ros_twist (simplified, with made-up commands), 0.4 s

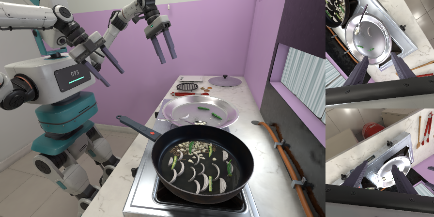R 381 -39 307, 46 25 -86, 43 78 45, 72. L 566 143 345, 36 -12 -92, -80 47 -38, 68. Camera 772 -614 487, -28 85 -45, 96 28 -6

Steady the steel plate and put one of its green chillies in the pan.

right_twist: {linear: {x: 0.087, y: 0.064, z: -0.090}, angular: {x: 0.34, y: -0.34, z: -0.48}}
right_gripper: {position: 0.057}
left_twist: {linear: {x: 0.142, y: -0.055, z: -0.099}, angular: {x: -0.62, y: -0.07, z: 0.67}}
left_gripper: {position: 0.053}
